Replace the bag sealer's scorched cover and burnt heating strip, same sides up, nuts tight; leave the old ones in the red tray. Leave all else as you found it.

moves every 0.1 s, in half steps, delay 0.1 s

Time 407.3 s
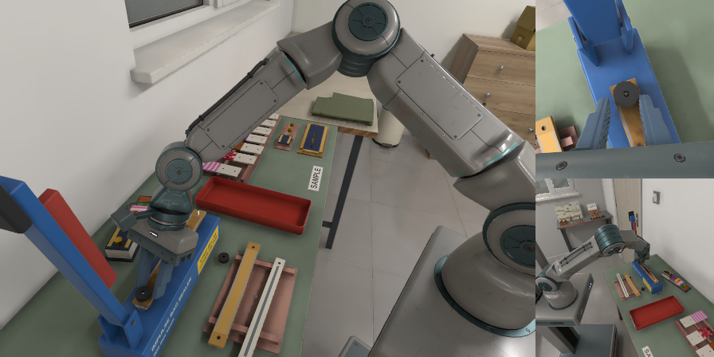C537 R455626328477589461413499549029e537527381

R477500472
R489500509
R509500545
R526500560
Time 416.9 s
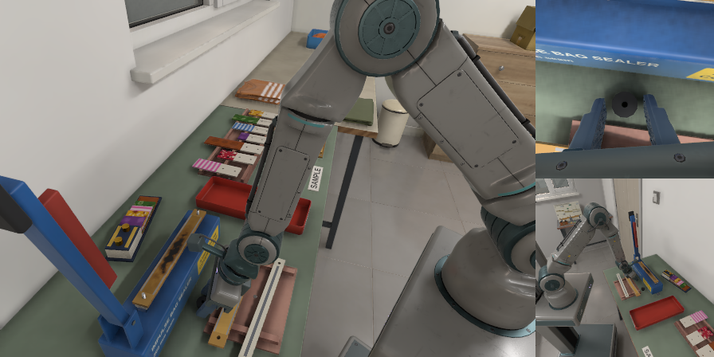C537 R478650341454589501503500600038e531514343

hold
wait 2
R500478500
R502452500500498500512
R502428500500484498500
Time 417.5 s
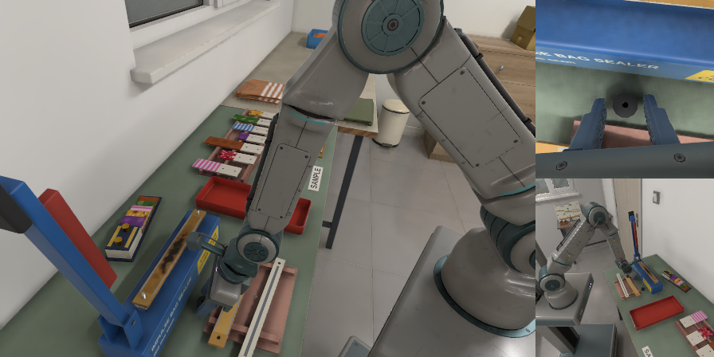C537 R478646341454589501503500600046e534510342

R502418498500468496500
R500418496500450496500
R497424492501436494500
R485436492503430494500
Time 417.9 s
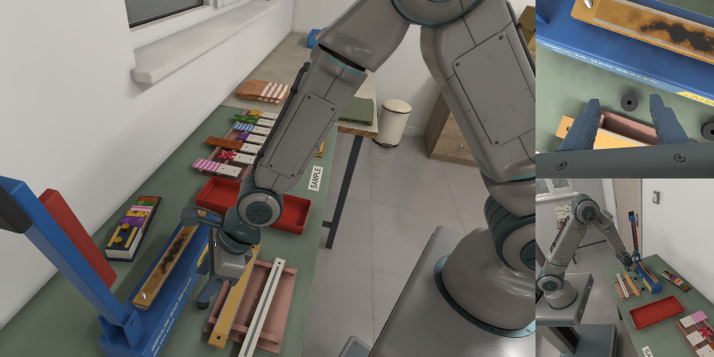C537 R478629339459590487470500595050e547502356

R469448489503428494500
R454468485504428496500
R444486482504428496500
R438498481504428496500
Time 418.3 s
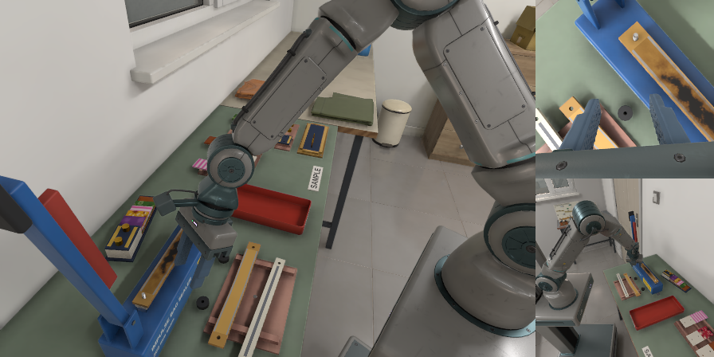C537 R470622336473592473427499568050e548510374

R436504481504430496500
R442520484504436498500
R452534485504448498500
R473544491504470500500
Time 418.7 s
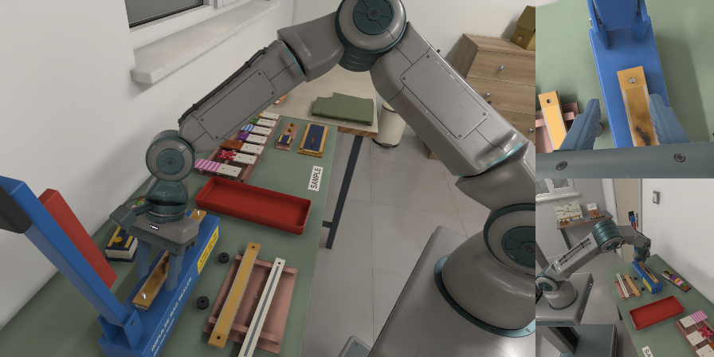C537 R458625333490594467404500529050e536528380

R489544495502488500500
R500528500
hold
hold
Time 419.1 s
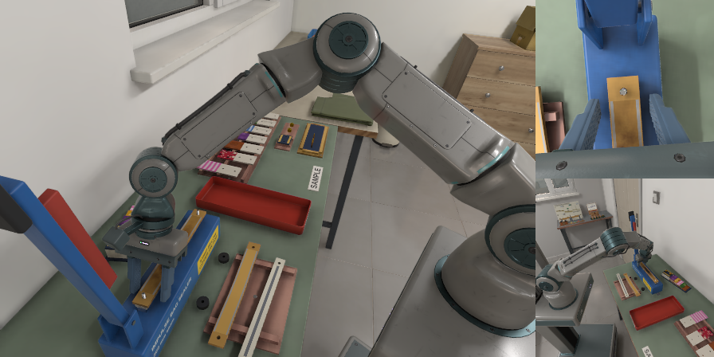C537 R456631332492594467403500523050e532532379

hold
hold
hold
R500500500500500500477
hold
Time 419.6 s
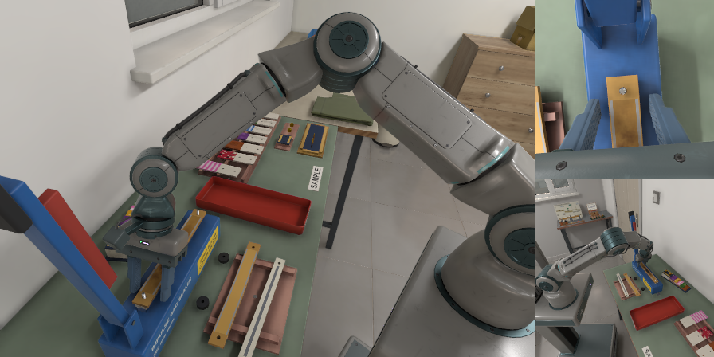C537 R456631332492594467403500523050e533532379

hold
hold
R500498500
R500492500
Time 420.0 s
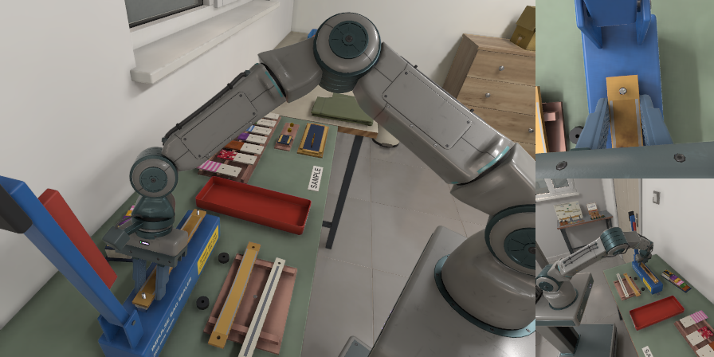C537 R456631332492594467403500523030e532532379

R500482500
R502476502
R502476502
R500480502
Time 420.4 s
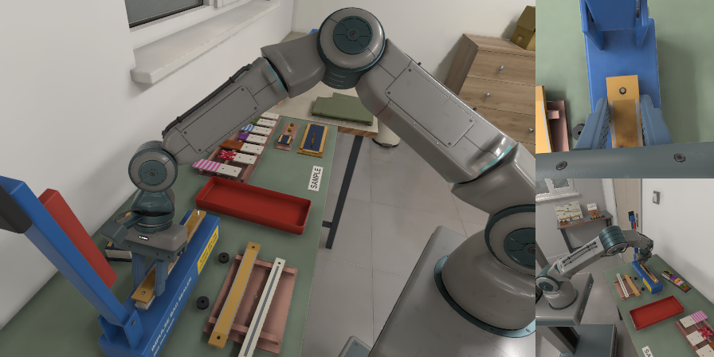C537 R456627333492594467403500523030e534530379

R500482502
R496490502500502500500
R490500503500504500500
R490506503500506500500
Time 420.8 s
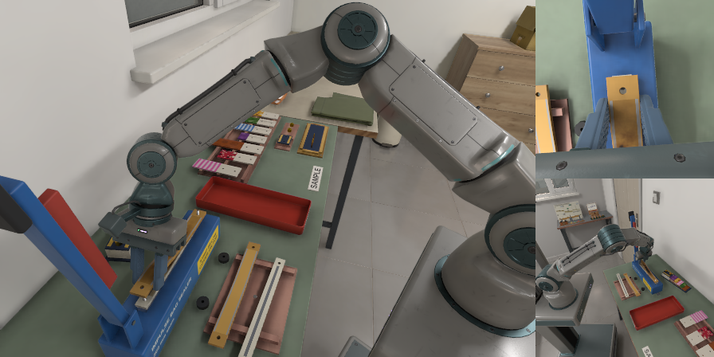C537 R455625333491594467403500525030e534529379

R494508501500504500520
hold
hold
hold
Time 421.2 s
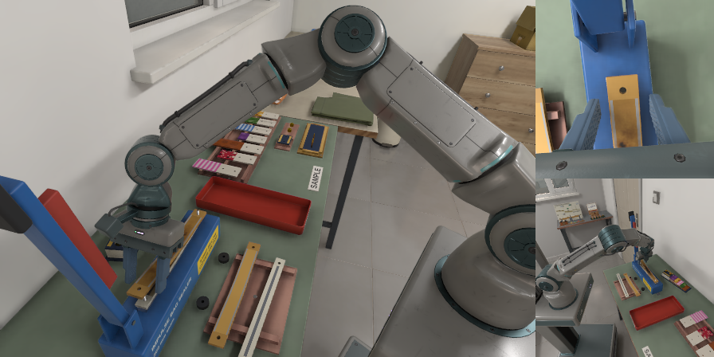C537 R455626333491594467404500527050e534530378

R503500506
R509504531
R517508563500502500500
R524510594498504500500
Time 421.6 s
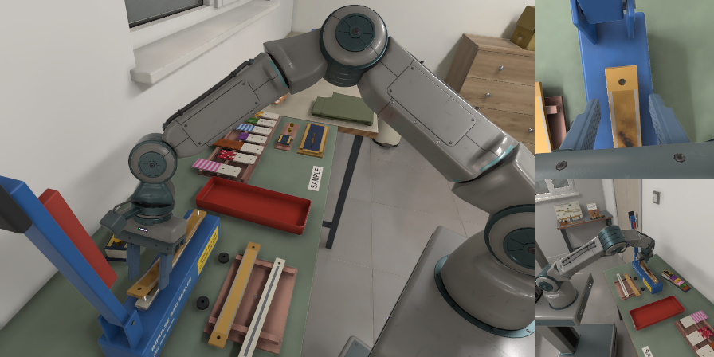C537 R456627339491594467404500527050e536530382

R530512611498504500500
R533514619500506500500
R533514617
R529512605500504500500
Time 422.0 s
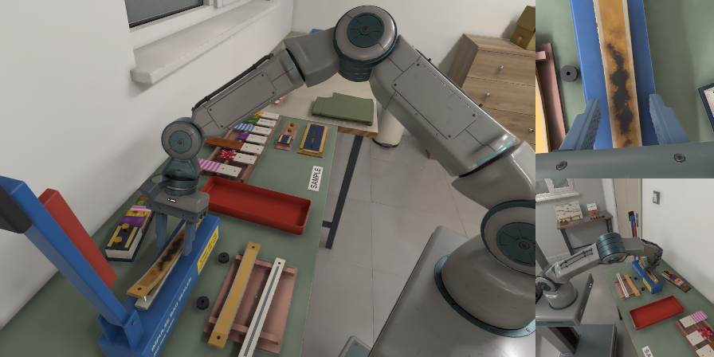C537 R463629363489594467405500530050e545532393

R526510592500504500500
R522506572
R518504552
R509502529
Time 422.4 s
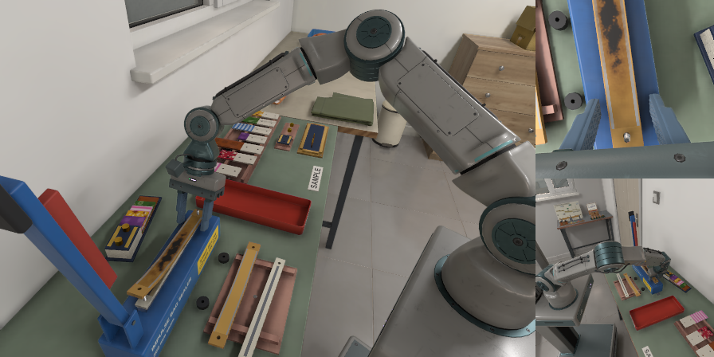C537 R467631379489594467405500532050e551534400

R503500512500502500477
hold
hold
hold
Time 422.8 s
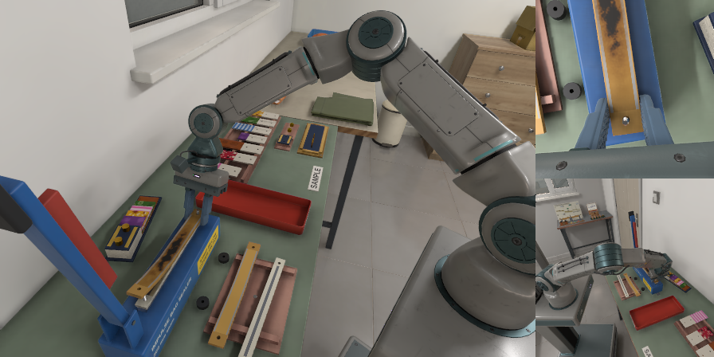C537 R468631380488594467406500533031e552534401

hold
R500494500
R500486500
R500480500
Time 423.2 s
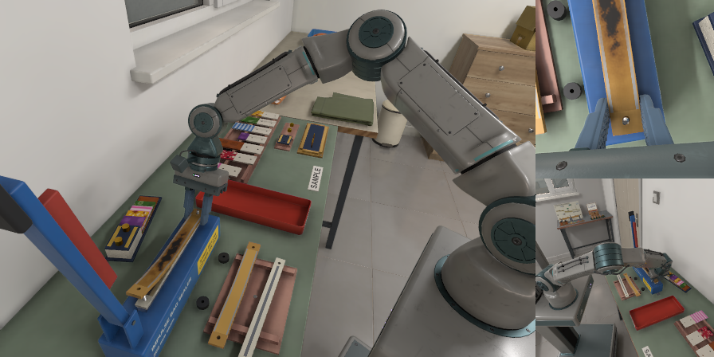C537 R468630380488594467406500533031e552533400

R500476500
R500476500
R500478500
R500488500
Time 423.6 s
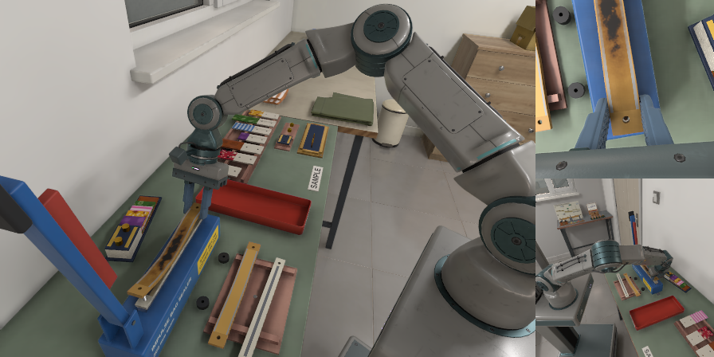C537 R468625380488594467406500533031e553530400

R500496500
hold
hold
R500488500
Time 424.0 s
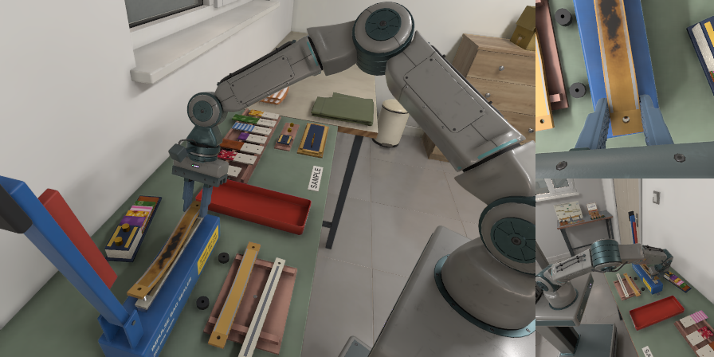C537 R468624380488594467406500533031e553530400

R500474498
R500452496
R499434492
R497410486
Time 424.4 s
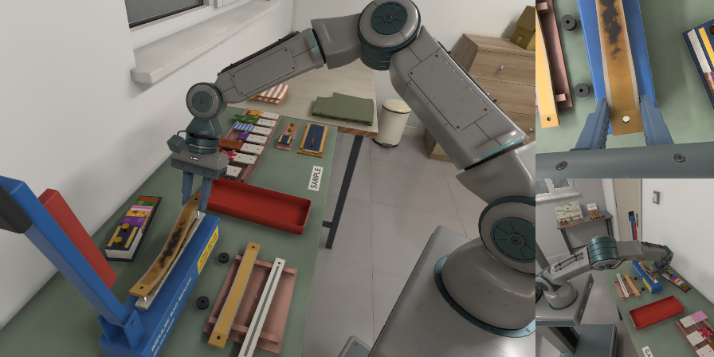C537 R467616380488594467406500533031e555525398

R496392484e520456478
R498380484e522454476
R505376487500504500500e525450471
R514382501500514500500e537446472
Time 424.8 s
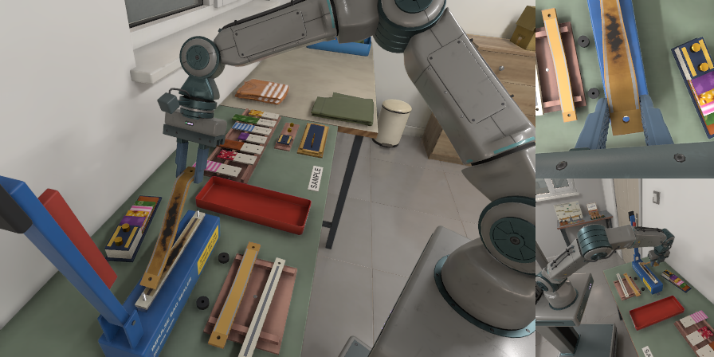C537 R467592377488594468406499534031e560515392

R528398515500524500500
R542420536498536500500
R554442553498548500500
R566468567500558498500
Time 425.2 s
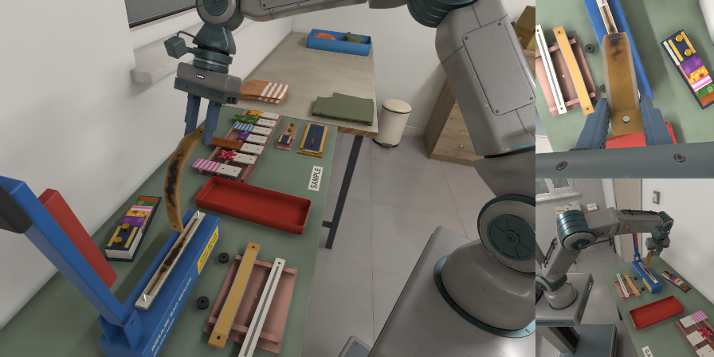C537 R475574383480594472417499556031e573503387

R573488579500566498500
R573506581500568500500
R569518579500570500500
R562534572500570500500
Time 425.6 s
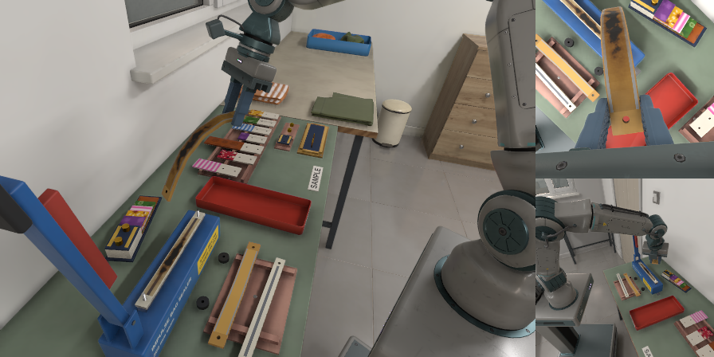C537 R490575399469594484453500588031e587494380

R553552565500570500500
R544574552500566500500
R534592539500562500500
R529608523500552500500
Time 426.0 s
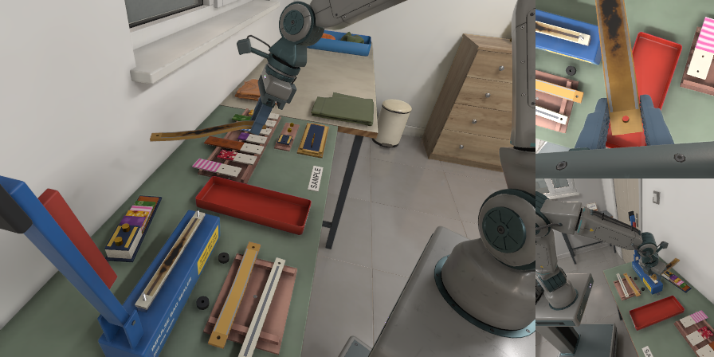C537 R499589410465594500500500600031e588491376

R529618511500542498500
R538622500500530498500
R545622491502518500500
R553616486502508500500
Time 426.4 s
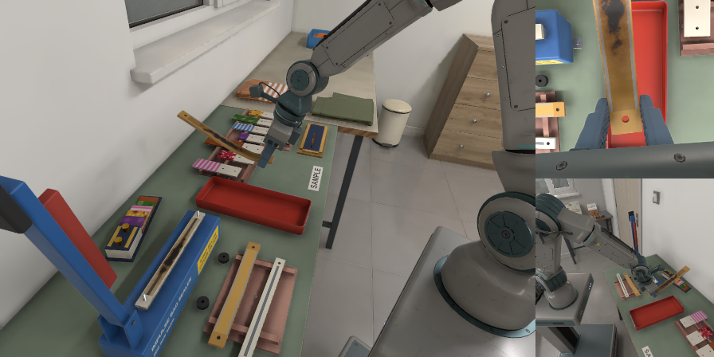C537 R507614411466594508523500597031e581495380

R557608484
R555600486
R549592487
R537580490500500500500
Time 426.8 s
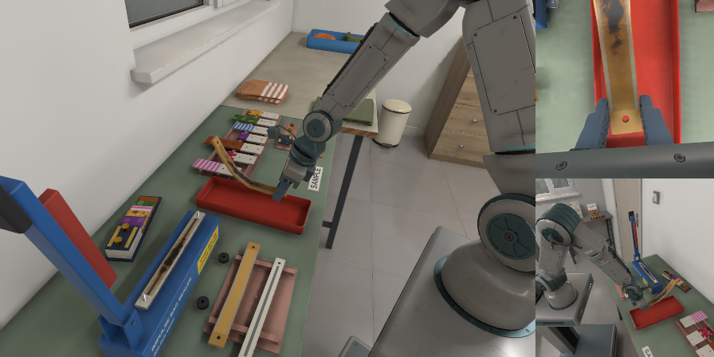C537 R518635408467594508524500597031e576502387

R527570493
R518556496
R512542497
R508526497
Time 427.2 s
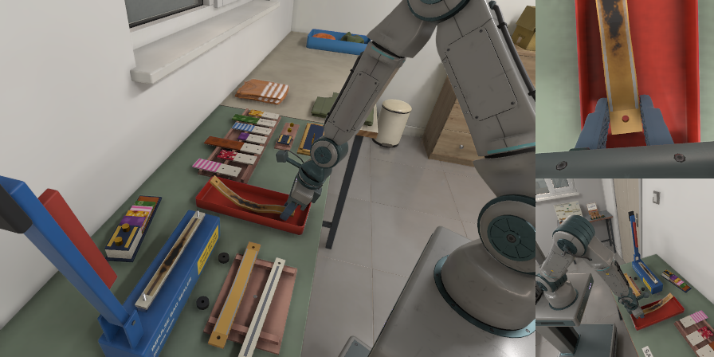C537 R522647407466594508524500597031e570510393

R504516500500500500510
R502508500500500500504
hold
hold
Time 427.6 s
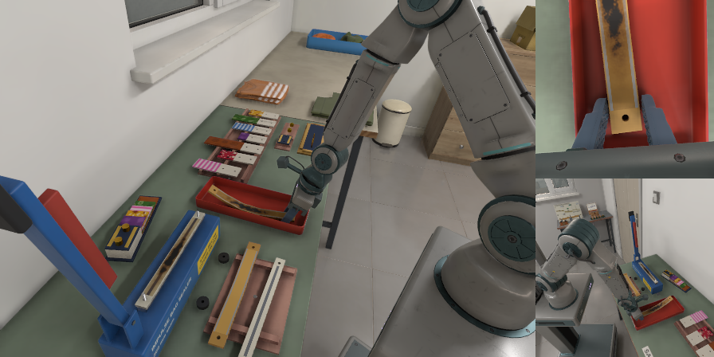C537 R523650407467594508524500597035e569511394

hold
hold
hold
hold
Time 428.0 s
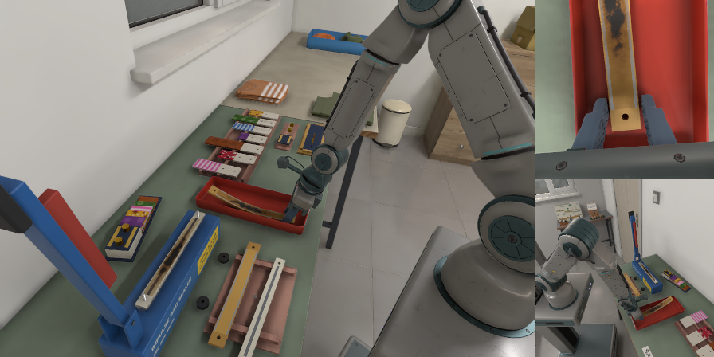C537 R523650407467594508524500597035e569511394

hold
R500478500
R500454500
R500428500500496500500
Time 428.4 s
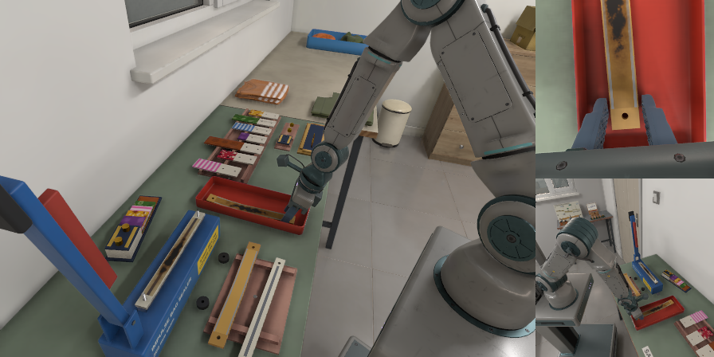C537 R523645407467594508524500597035e572508392

R498414496500490500500
R484402486500472500500
R467400471500452500512
R441422452500438500500
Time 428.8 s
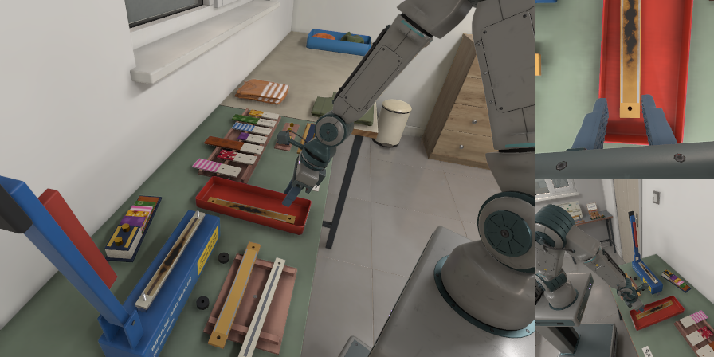C537 R520626404466594502505500600035e587498387

R419454436500432500500
R407482423498430500500
R409494423498430500500
R412500425500430500500
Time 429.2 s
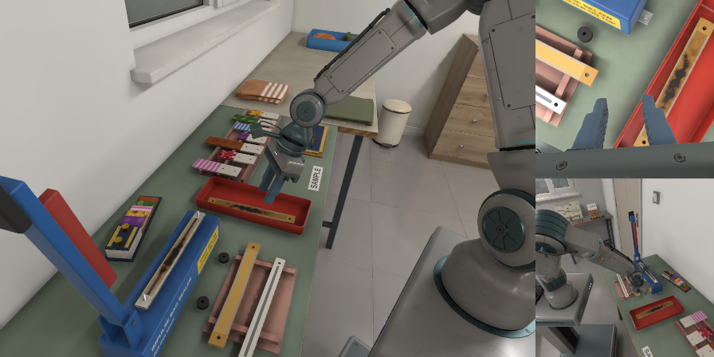C537 R502620390469594485457500590047e584504393

R412502425500430500500
R409502423500430500500
R412500425500432500500e421572529
R412500425500436500500e413572515
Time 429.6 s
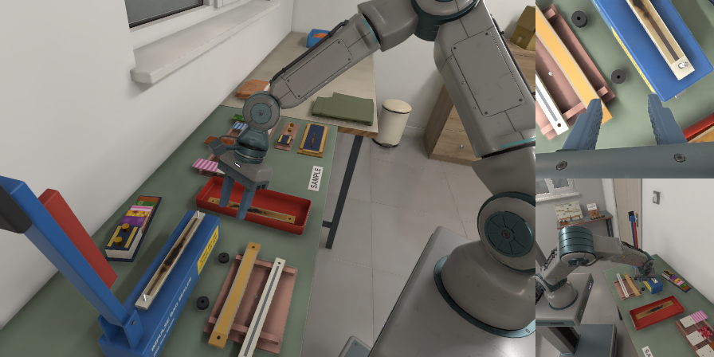C537 R484620374480594473419500558047e569517400

R414502427498440500500
R421504434500452502500
R432508443500466502500
R449514459500482500500
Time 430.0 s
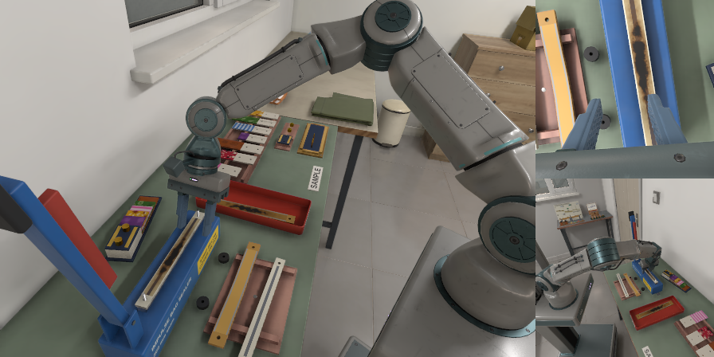C537 R467620360491594467403500526047e551530398

R465520474
R480516486
R491508493
hold
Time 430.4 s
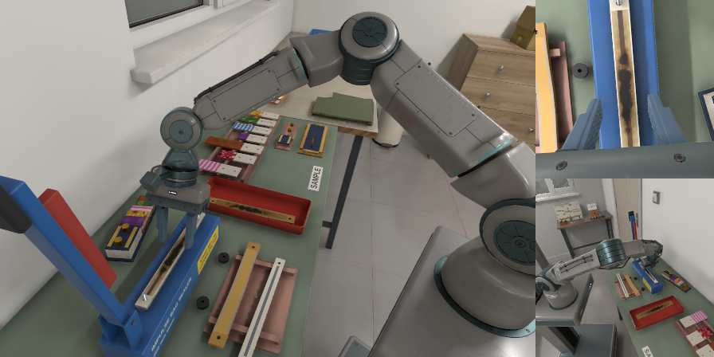C537 R462624356492594467403500523047e545534395

hold
R500500500
hold
R500502500
R500518500
R500534500
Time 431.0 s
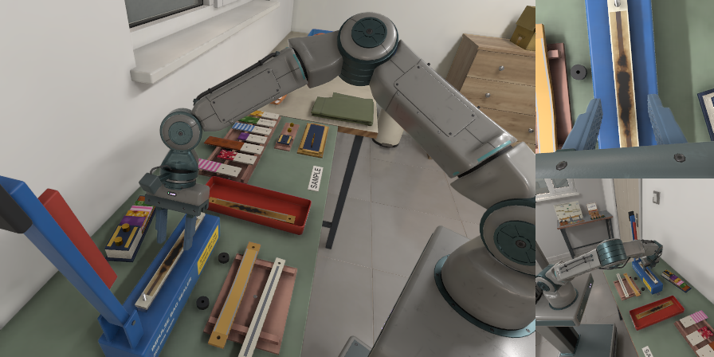C537 R462625356492594467403500524047e545535395

R500538498
R500528498
R500514500
R500506500500500502471
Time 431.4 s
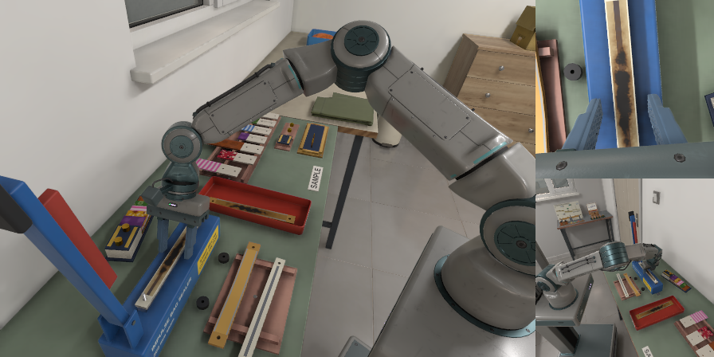C537 R462631356492594467403500524047e543538396

R500502500
hold
hold
hold
R500494500500500500495
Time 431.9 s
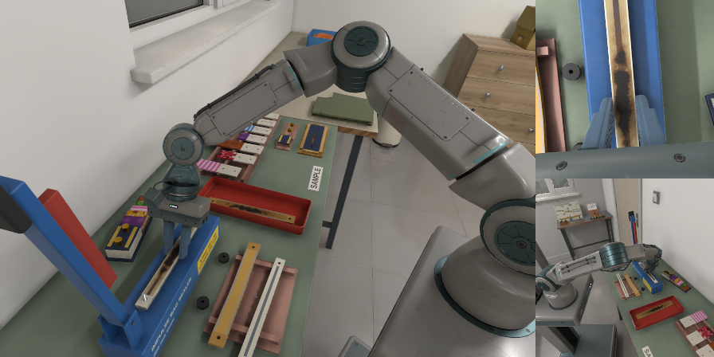C537 R462631356491594467403499524022e544538396

R500488500
R500478500
R500472500
R500466500
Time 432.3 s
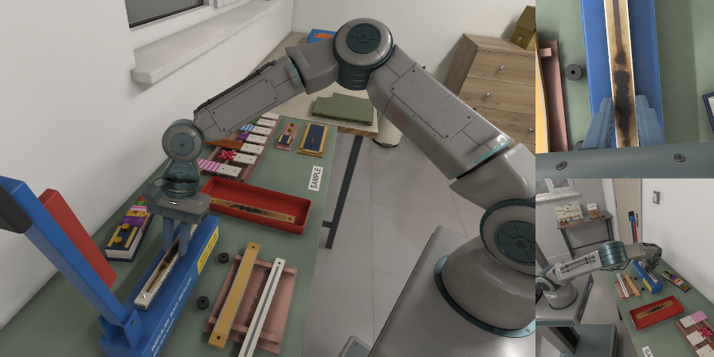C537 R462628356491594467403499524022e544535396

R502464502
R507462509
R512462519
R527470541
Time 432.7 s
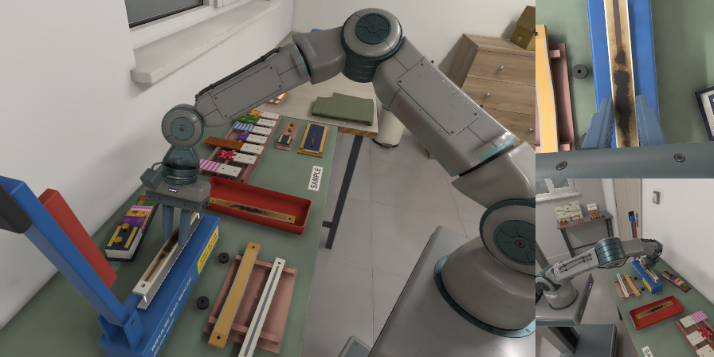C537 R463620358491594467403499524022e548531396

R543484564500502498500e550490533
R555494585500520498500e569482539
R560498594500540500500
R558498594500556500500
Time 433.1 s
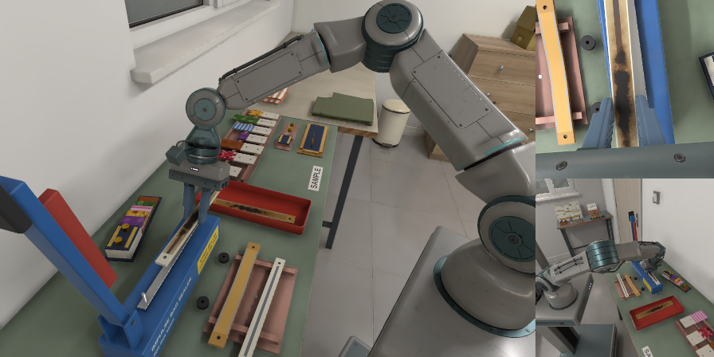C537 R473618373487594468407500537022e561527402

R554498589500566500500
R549500585500568500500
R547500581500568500500
R547500579500568500500
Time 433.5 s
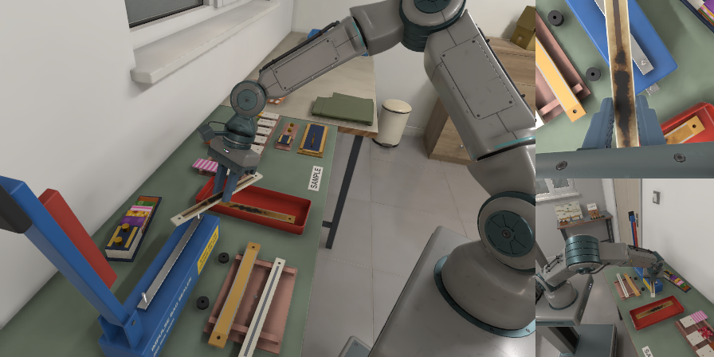C537 R484618391474594478435500576022e574517402

R547498579500570500500
R547498579500570500500
R549500581500568500500
R551508583500568500500
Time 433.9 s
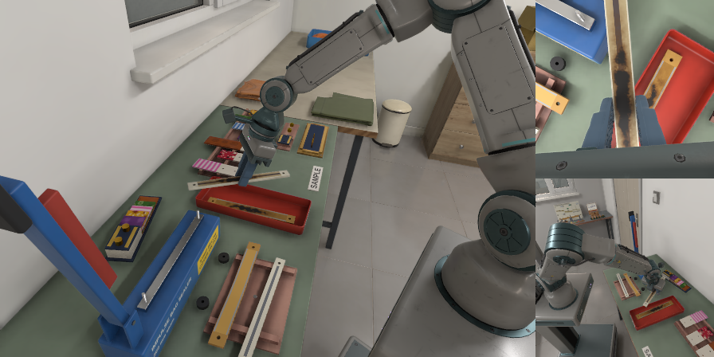C537 R494618408466594493480500598022e581508396

R551520581500568500500
R539552566502562500500
R525584544502552498500
R512598521500530498500
